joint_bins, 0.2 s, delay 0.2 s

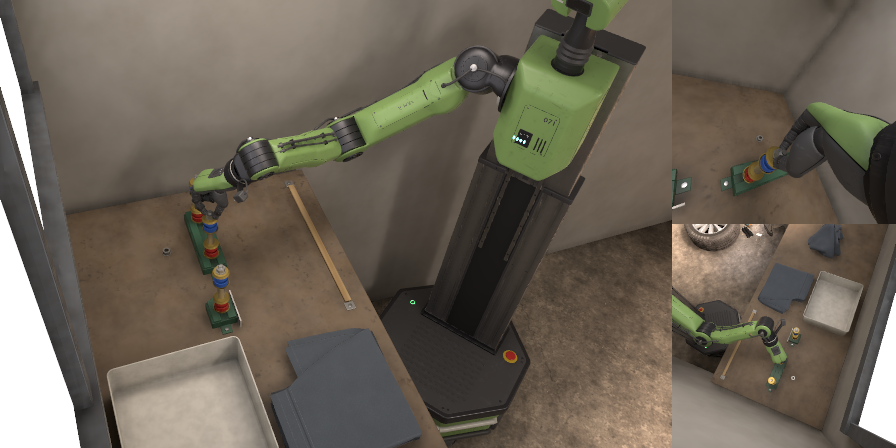R joints 33 39 77 -96 59, 540 -545 976, -1 -1 -100, 22 -97 1, 3, tips 16 34 124, 16 61 124, 7 44 63, -10 44 55. Torso joints 741. Base. Camera 1356 154 2109, -62 -29 -73, -53 84 11

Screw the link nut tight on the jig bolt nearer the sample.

128 128 128 128 130 0 128 128 128 128 128 128 128 128 128 128 128 128 128 128 128 128
